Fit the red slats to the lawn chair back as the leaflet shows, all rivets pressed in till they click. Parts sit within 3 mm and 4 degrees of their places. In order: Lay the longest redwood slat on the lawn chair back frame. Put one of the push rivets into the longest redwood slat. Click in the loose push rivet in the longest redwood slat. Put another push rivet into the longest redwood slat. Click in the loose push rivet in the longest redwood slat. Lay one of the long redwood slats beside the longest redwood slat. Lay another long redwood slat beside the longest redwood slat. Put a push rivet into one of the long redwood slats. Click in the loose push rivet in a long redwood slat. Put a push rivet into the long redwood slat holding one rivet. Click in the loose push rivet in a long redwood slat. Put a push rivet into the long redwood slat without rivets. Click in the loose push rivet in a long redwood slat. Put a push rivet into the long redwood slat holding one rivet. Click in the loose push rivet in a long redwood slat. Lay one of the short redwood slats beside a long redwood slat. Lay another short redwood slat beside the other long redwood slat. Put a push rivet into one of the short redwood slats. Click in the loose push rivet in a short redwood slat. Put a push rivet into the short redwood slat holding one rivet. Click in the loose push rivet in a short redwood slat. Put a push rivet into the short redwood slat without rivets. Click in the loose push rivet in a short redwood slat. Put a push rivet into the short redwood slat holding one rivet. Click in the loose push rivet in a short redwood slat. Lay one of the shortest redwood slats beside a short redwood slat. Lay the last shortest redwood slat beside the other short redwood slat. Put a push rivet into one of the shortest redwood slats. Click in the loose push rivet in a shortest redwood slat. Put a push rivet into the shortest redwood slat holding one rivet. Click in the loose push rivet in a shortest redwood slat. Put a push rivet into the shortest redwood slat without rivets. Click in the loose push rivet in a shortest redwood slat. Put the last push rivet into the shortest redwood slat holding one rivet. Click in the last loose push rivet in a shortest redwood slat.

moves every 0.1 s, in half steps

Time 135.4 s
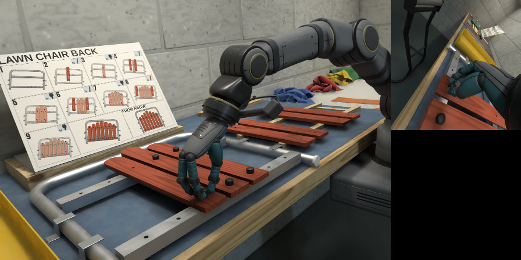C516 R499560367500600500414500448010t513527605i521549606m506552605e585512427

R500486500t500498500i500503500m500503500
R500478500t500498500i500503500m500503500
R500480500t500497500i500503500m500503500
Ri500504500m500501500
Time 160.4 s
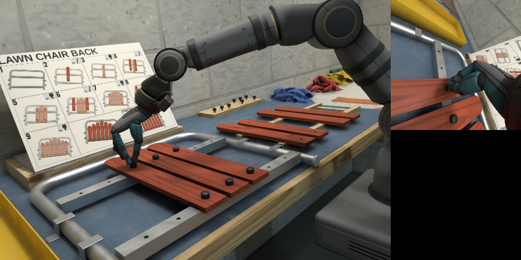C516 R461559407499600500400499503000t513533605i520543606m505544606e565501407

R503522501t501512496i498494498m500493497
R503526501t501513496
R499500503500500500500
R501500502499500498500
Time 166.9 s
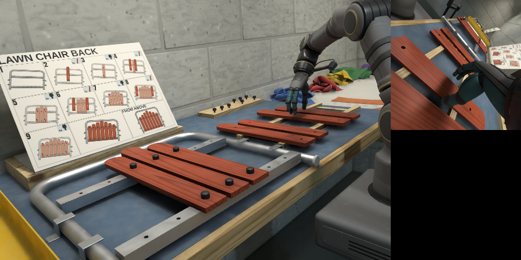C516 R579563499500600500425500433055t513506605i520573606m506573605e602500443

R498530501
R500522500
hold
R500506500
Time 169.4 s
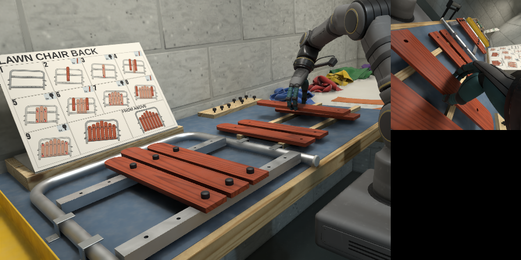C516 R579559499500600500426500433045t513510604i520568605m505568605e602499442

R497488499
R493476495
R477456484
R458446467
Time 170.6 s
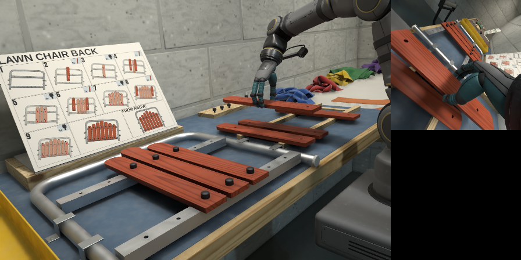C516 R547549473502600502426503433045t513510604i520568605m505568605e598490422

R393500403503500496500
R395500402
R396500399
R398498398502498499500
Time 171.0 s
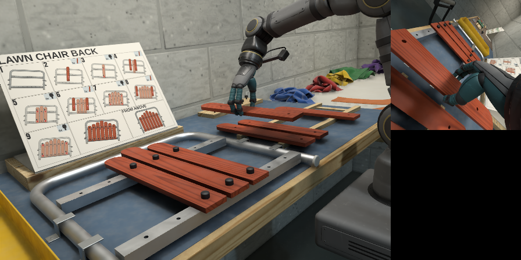C516 R530549457504600504426506433045t511510604i520567605m505567605e596489417

R399498396502498499500
R400498397
R401498395502500499500
R402498394502500499500
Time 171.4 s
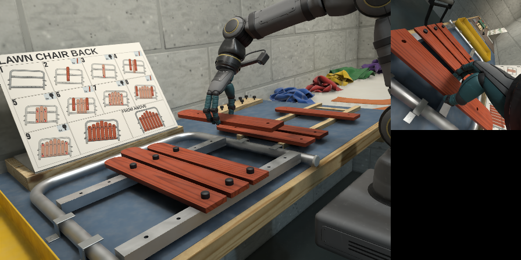C516 R512549438506600505427508433045t511510604i520567605m505567605e593489415

R402498394504500498500t502515499
R404498393
R406498392502500499500
R408498391502500499500
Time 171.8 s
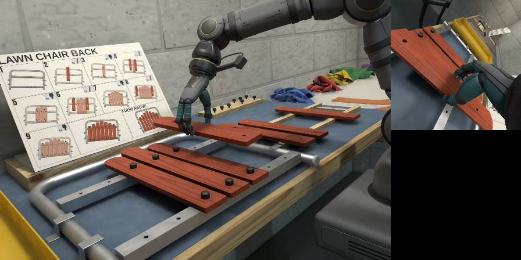C516 R496548420507600507427510433045t512509605i520567605m505567605e586491415

R407500389
R409500389502500499500
R409500389502500499500
R411500388502500499500
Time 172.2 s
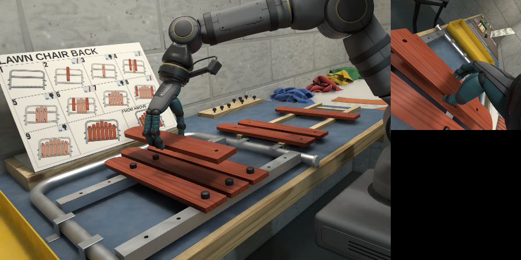C516 R481549402509599508427512433045t512509605i520567605m505567605e574496415

R413510389502500499500
R419524392502500499500
R432544409502500499500
R446558428
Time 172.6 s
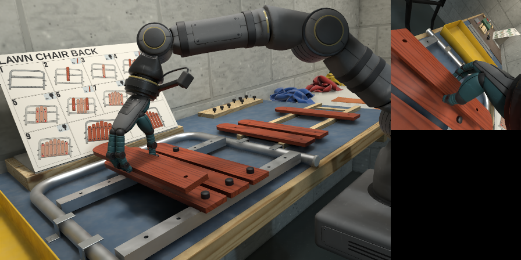C516 R469553384510599509427513433045t512509605i520567605m505567605e560506409

R466558457
R482548477
R495528494
hold
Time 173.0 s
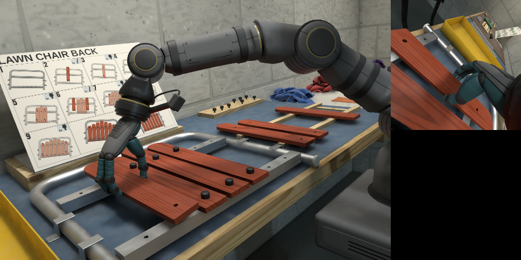C516 R465560380510599509427513433045t512509605i520567605m505567605e555510406

hold
R501500502
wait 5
R502498504
hold
hold
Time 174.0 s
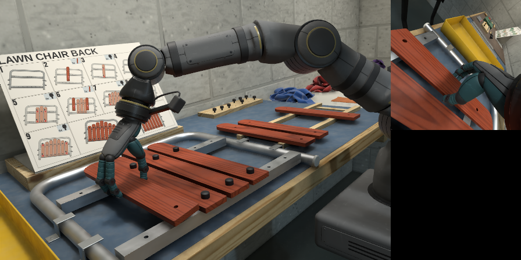C516 R465561380509599509427513433045t512509605i520567605m505567605e556510407

hold
R501500502501500497500
R502504499502498495500
R502508499
R501510502
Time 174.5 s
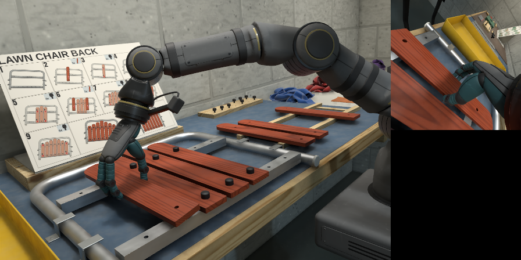C516 R465562380512599510428515432045t512509605i520567605m505567605e555512406

R501506502500500500500
hold
hold
hold
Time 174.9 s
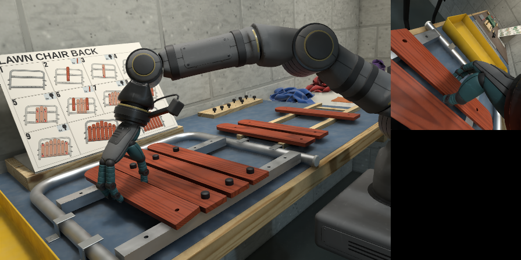C516 R465563380512599510428515432045t512509605i520567605m505567605e554512406

hold
Rt501508500i499497500m500496500
Rt501500500i500499500m500499500
R501496502t500499500i500501500m500501500
R501492502t500499500i500502500m500502500
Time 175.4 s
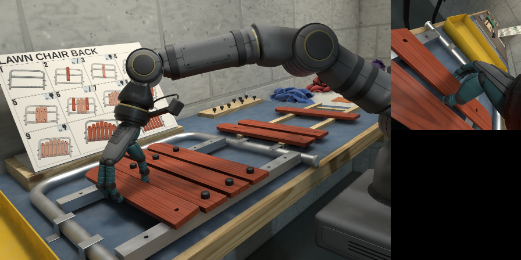C516 R465562380512599510428515432048t513507605i520568605m505568605e554512406

R501484502t499499500i500503500m500503500
R501470502t500498500i500503500m500503500
R501446502i500503500m500503500
R503426501t500499500
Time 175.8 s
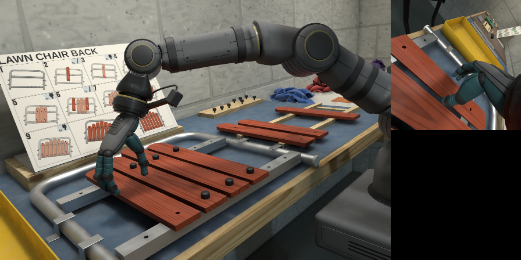C516 R465557380511599510428515432053t512506605i520572605m505572605e554512406

R503436501
Rm500501500
hold
hold
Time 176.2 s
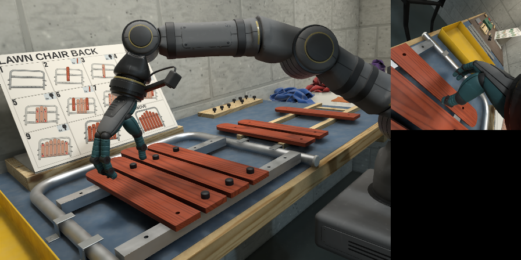C516 R465551380512599510428515432054t512506605i520572605m505573605e554513405

hold
B501497500
B502489500
B505477500
B508464500
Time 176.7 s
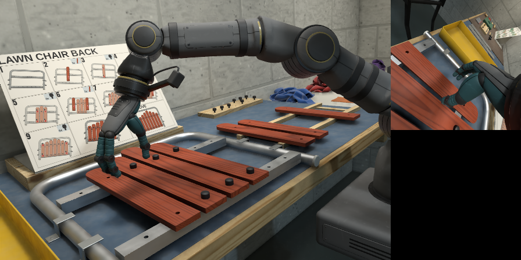C516 R468551383512599510428516432054t512506605i520572605m505573605e556512408

B511453500
B513444500
B514437500
B515432500
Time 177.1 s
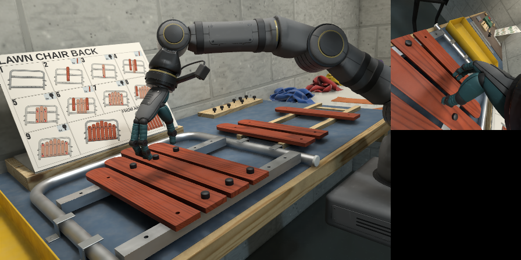C516 R480551401512599510428515432054t512506605i520572605m505573605e569512426

B515431499
R501498502 B515432499
B514436500
B513442500
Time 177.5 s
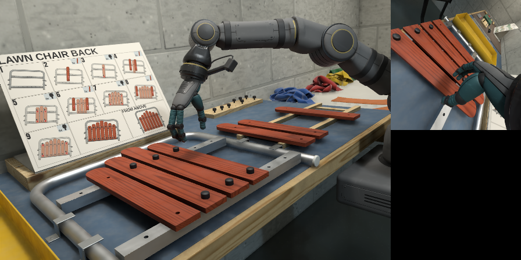C516 R496551424512599510428515432054t512506605i520572605m505573605e584513448

B511451500
B509461500
B506473500
B503486500
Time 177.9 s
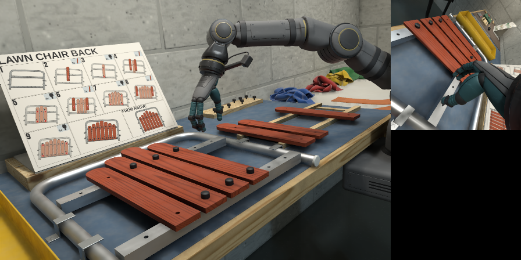C516 R506550438511599510428515432054t512506605i520572605m505573605e594513462

hold
hold
hold
hold
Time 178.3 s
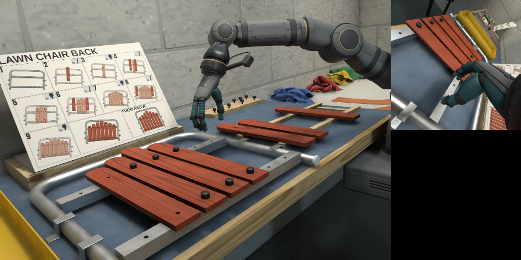C516 R506551439512599510428515432054t512506605i520572605m505573605e595513463

R510494502i500501500
R521492501498500501500
R544488503497500504500
R567488510495500504500
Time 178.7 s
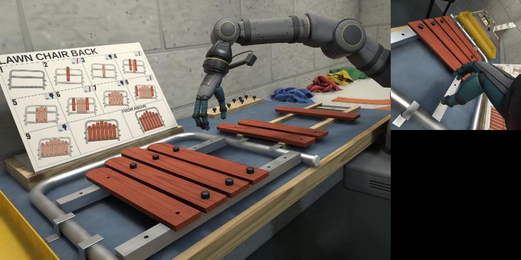C516 R509550439511599509428515432055t512506605i520573605m505573605e598509464

R590488526495502507500
R604490545493502508500
R605496567491502509500
R601502585491502509500
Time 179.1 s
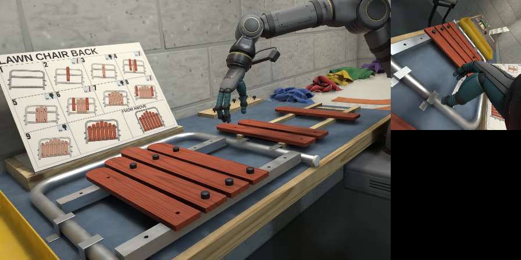C516 R524548444506600506427508432055t512506605i520573605m505573605e616495468

R588516595491502509500
R577530596493502508500
R562548583494502505500
R546556564495500504500
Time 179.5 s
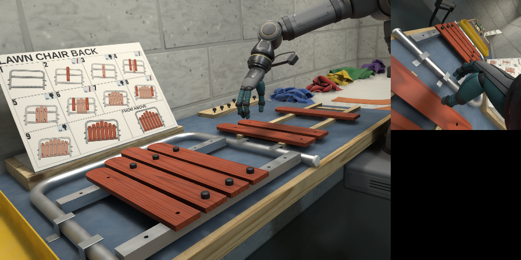C516 R535551457501600502426502433055t512506605i520573605m505573605e630489469

R528552540
R513540523498500501500
R504524509
hold
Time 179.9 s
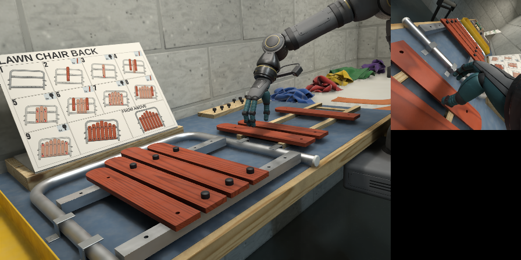C516 R540559463500600500426500433055t512506605i520573605m505573605e631489469

R501504502
hold
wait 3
R502510504
R503520505
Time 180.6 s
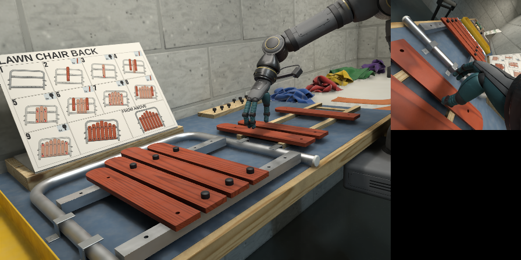C516 R540561464500600500426500433055t512506605i520573605m505573605e631489470

R505530506
R504534505
R502528504
R501522502
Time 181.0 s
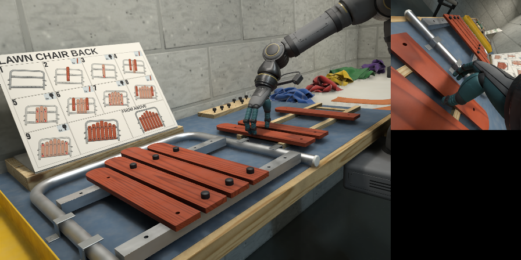C516 R541566464500600500426500433055t512506605i520573605m505573605e629489471

hold
R501506502
hold
hold
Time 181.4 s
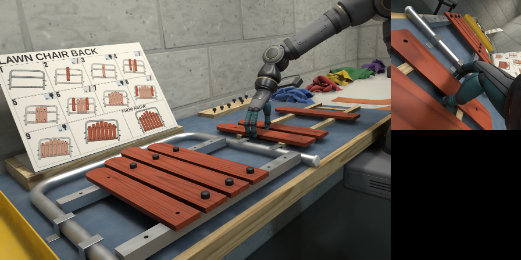C516 R541567464500600500426500433055t512506605i520573605m505573605e629490471

hold
Rt500501500i500497500m500497500
Rt500507500i500492500m500492500
Rt500511500i500488500m500488500
Rt500511500i500495500m500495500
Rt501501500i499500500m500499500
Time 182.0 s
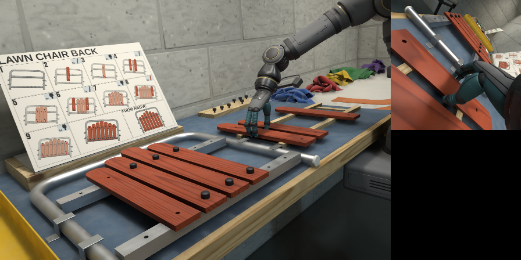C516 R541567464500600500426500433046t512508605i520567606m505567606e629490471

Rt501508499i499498499m500498498
Rt501513498i499495499m500494498
Rt501514498i500494499
R501496502t501514498i500492499m500492498
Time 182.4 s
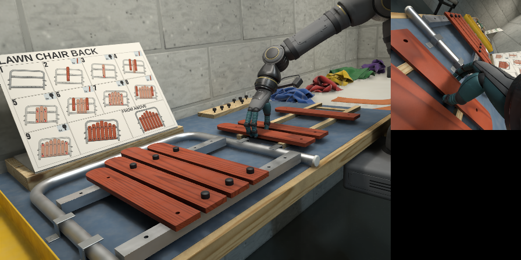C516 R541567464500600500426500433046t513509604i520568605m506567605e629490471

R501488502
R501476502
R501460502t500514499m499492499
R501450502
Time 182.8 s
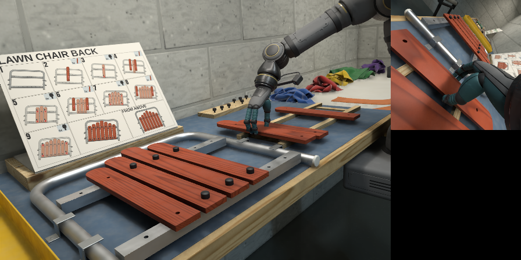C516 R541565464500600500426500433045t513509604i520567605m506567605e630489470

R501458502
R501474502
hold
hold
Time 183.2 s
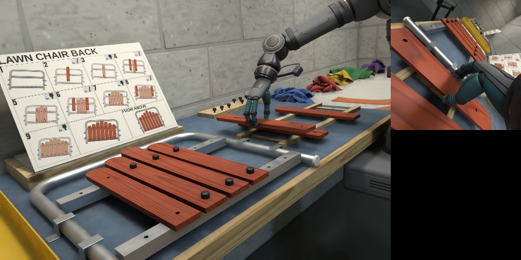C516 R541559464500600500426500433045t512509605i520567605m505567605e631489469

hold
R500488500
R497478495
R488460484
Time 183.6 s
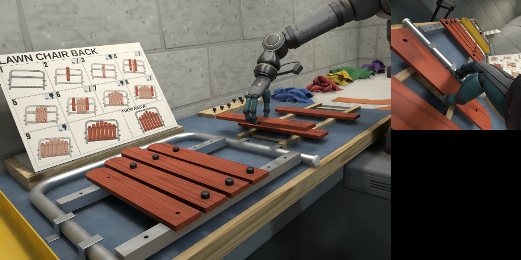C516 R540557464500600500426500433045t512509605i520567605m505567605e631489469

R476448465499500503500
R459446442495500504500
R442454421494500505500
R432470404492500506500
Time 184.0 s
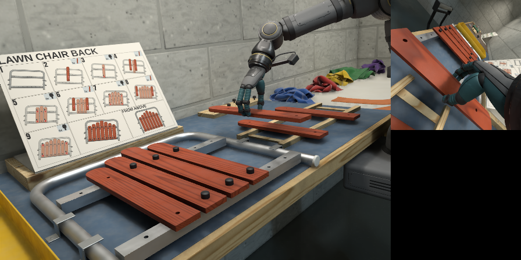C516 R534550454498600498426497433045t512509605i520567605m505567605e630489469

R426484396493498508500
R424494392493498508500
R424502392494498510500
R425514394494500510500
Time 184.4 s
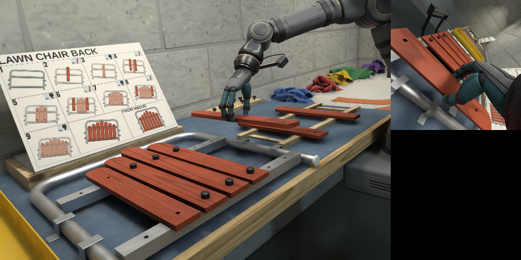C516 R521549437494600494427492433045t512509605i520567605m505567605e619493469

R429528399494500510500
R442544417493500508500
R454556438
R474554464
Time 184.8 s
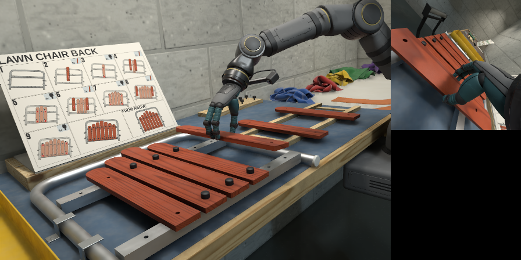C516 R512554424491599492427488433045t512509605i520567605m505566605e609499466

R487544482
hold
R500512500
R501502502
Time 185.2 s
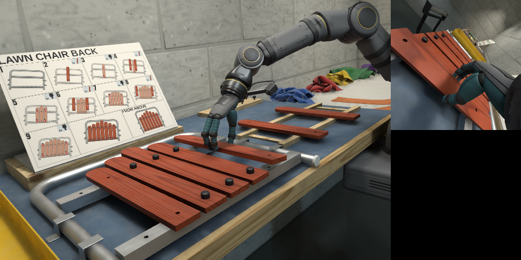C516 R510560421490599491427487433045t512509605i520567605m505566605e606501466

hold
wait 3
R498502501501498502500
R496506500502496504500
R496510500
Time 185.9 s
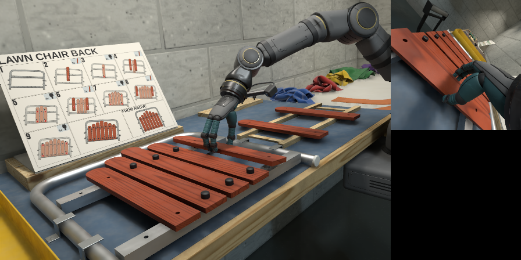C516 R510561421489599492428487432045t512509605i520567605m505566605e606501466

R497510499
hold
R501502502
R501500502
hold
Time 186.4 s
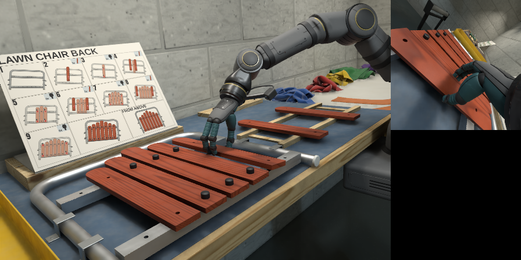C516 R509562421489599492428486432045t512509605i520567605m505566605e605502466

hold
Rt500508499i500497500m500496499
R501496502t500499500i500499500m500499500
R501494502i500501500m500501500
R501492502t500499500i500502500m500502500
R501484502t500499500i500503500m500503500
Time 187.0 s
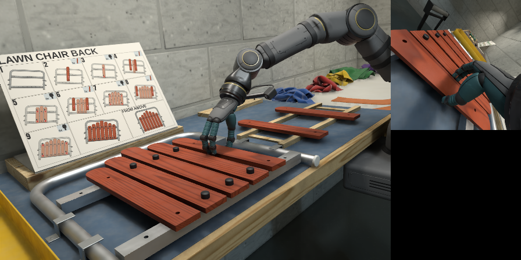C516 R509562421489599492428486432049t512506604i520568605m505568605e605502466

R501470502501500497500t500498500i500503500m500503500
R498444501507500488500i500504500m500504500
R497426499516500477500t500499500
R497436499516500479500t500501500
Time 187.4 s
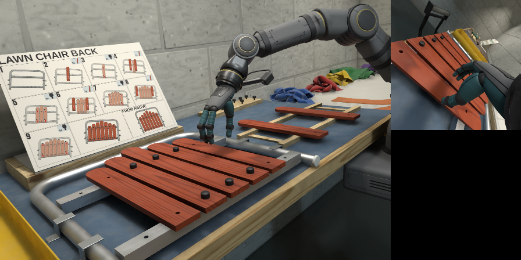C516 R509553421496600496428495431055t512505605i520572605m505572605e604502464

hold
hold
hold
hold
R505494511500502500500t500503500i500496500m500497500
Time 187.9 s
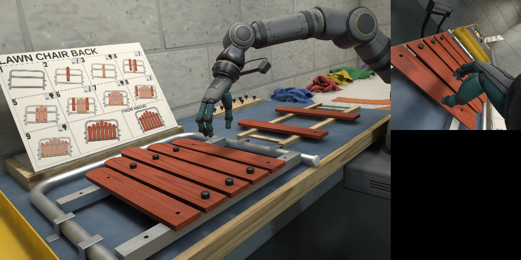C516 R509550421500600500428500431054t512506605i520572605m505572605e602504461

R510490526500506500500t500508500i500494500m500495500
R520488555500516500500t500505500m500495500
R526488583501524502500t500504500i500495500m500495500
R536492611499532503500t500504500i500495500m500495500
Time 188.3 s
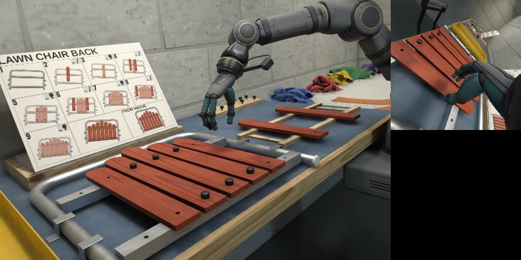C516 R511549428500600500423500436043t512511605i520566605m505567605e607500463

R541494631499536503500m500496500
R543496641499540503500t500504500m500497500
R543498646501542502500t500503499m500498499
R542498646501542502500t500501500m500499500
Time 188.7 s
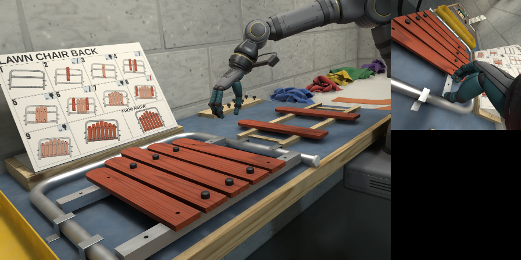C516 R519548452497600500410497456034t513516604i520563605m505562605e619493467

R540498647501542502500t500503500i500498500m500498500
R538498648501542502500t500500501i500500501m500500501
R536500649501542502500
R533500648501542502500t500499500i500501500m500501500
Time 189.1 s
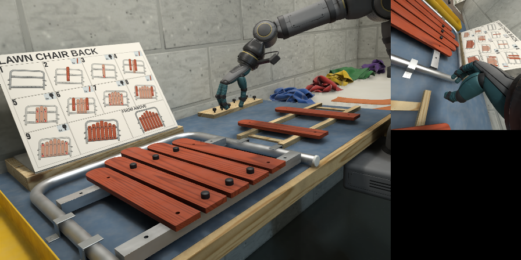C516 R525548476496600501402496479034t512516605i520563606m505562606e627490469

R533500648501542502500
R531500647501542502500
R530498650501542502500
R527498649502542504500
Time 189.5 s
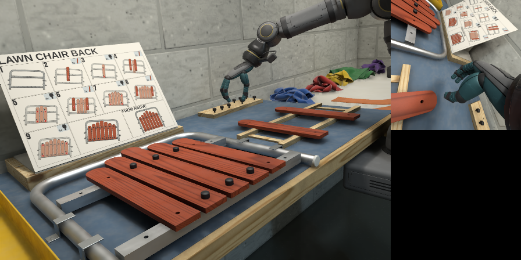C516 R529548500495600502400495502034t512516605i520563605m505563605e629490471

R525498650502542504500
R524500648502542504500
R523500649501542502500
R521500650501542502500
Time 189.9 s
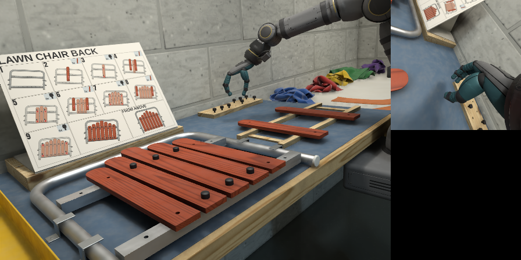C516 R533548521494600503403494522034t512516605i520563605m505563605e627491476

R519500651502542504500
R519500651502542504500
R516500650502542504500e456534543
R515500651502542504500
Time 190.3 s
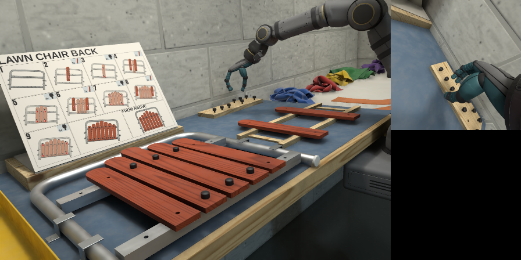C516 R536548548494600505412492547034t512516605i520563605m505563605e622495483

R512502650502542504500
R509508649502542504500
R509518644502540504500
R507538625502536504500
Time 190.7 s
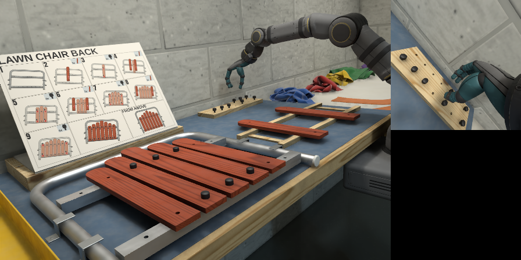C516 R538550572494600506425491566034t512516605i520563605m505563605e614505493

R505554602502528504500
R502556568501520502500
R500548538
R501530515
